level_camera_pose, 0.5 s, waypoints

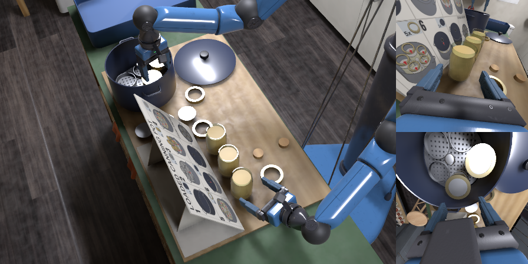R -212 1113 1030, -1 100 0, 78 0 63, 76. L 90 1221 624, -66 32 68, 72 0 69, 87. Base. Camera 1288, -5 82 57, 100 6 0
R447778508499600500578500563076 L522805406434532568572500569087 B500500500

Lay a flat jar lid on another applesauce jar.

R465789494501600499555501584076 L522805406434532568572500569086
